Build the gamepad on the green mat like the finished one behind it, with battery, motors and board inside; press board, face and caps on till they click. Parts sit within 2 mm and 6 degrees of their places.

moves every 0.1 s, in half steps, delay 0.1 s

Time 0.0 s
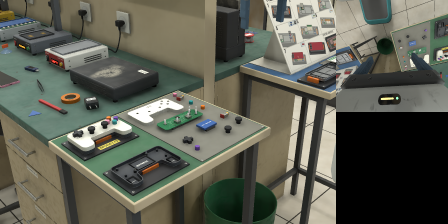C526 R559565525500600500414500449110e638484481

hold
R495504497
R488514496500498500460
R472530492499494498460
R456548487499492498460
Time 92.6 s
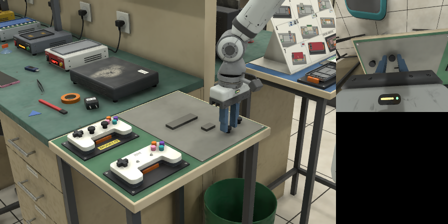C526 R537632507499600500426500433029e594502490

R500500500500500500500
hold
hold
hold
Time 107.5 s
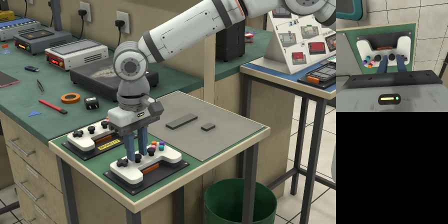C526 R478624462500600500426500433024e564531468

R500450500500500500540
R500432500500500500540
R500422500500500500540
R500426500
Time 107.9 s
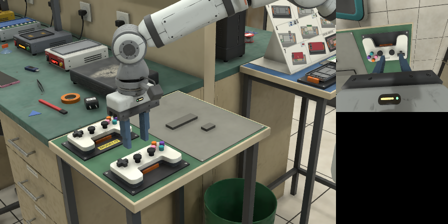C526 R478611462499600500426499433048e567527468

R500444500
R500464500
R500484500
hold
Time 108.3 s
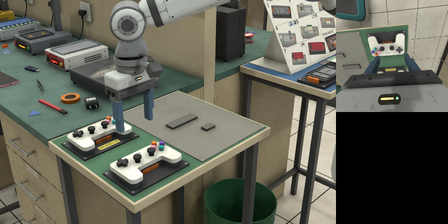C526 R478602462499600500426500433070e569525468

hold
hold
hold
hold
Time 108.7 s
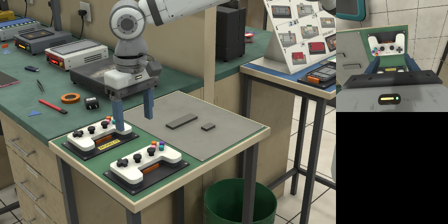C526 R478602462500600500426500433070e569525468

hold
hold
hold
hold
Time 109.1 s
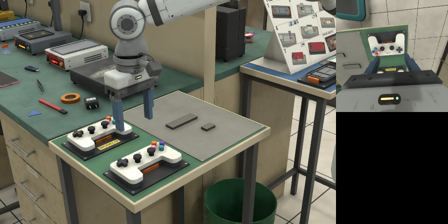C526 R478602462500600500426500433070e569525468

done
